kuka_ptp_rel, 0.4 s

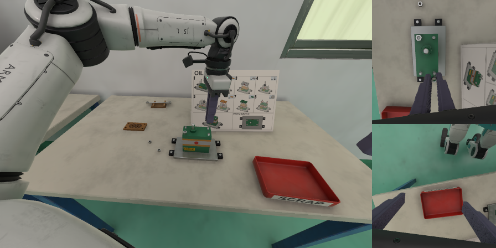R joints 145 47 -116 96 -52 103 -135, 400 -259 273, 0 1 -100, 0 100 1, 128. L joints 121 17 -115 71 -58 87 164, 531 106 158, 0 0 -100, 89 45 1, 12. Torso joints 298. Base. Head 24 38. Camera 149 35 429, 72 32 -62, 40 -92 0

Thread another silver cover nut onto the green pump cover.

R: PTP_REL {A1 0.07, A2 0.04, A3 0.02, A4 0.09, A5 0.02, A6 0.01, A7 0.06}
L: PTP_REL {A1 -1.87, A2 0.54, A3 -1.54, A4 1.91, A5 -0.71, A6 -3.21, A7 5.08}
L: GRIP(0.0)
